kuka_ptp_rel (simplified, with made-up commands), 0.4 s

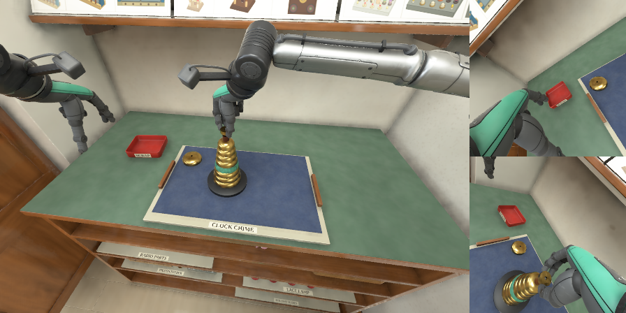R joints 111 32 -94 101 72 -68 54, 556 -4 218, 0 -2 -100, 93 36 -1, 20, tips 16 30 124, 24 65 125, 6 64 124, -10 40 61, -21 40 55. L joints 50 50 -14 114 50 -100 26, 537 301 234, 0 1 -100, -100 0 0, 96, tips 15 12 123, 24 -105 124, 6 -106 125, -10 -40 66, -21 -39 60. Torso joints 245. Base. Camera 163 -5 484, 74 -4 -68, -5 -100 1

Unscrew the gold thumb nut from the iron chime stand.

R: PTP_REL {A1 -7.63, A2 0.80, A3 8.32, A4 -10.98, A5 24.54, A6 3.02, A7 -55.58}
R: GRIP(19.4)
R: SET_thumb({thumb_x 0.3, thumb_y -16.6, thumb_z 4.8})
R: SET_index({index_x 0.6, index_y 10.8, index_z 3.0})
R: SET_middle({middle_x 0.2, middle_y 5.5, middle_z 1.7})
R: SET_ring({ring_x 0.1, ring_y -0.1, ring_z -0.2})
R: SET_little({little_x -0.9, little_y 0.1, little_z -0.3})
L: PTP_REL {A1 0.19, A2 -0.03, A3 -0.02, A4 0.08, A5 0.02, A6 -0.18, A7 0.06}
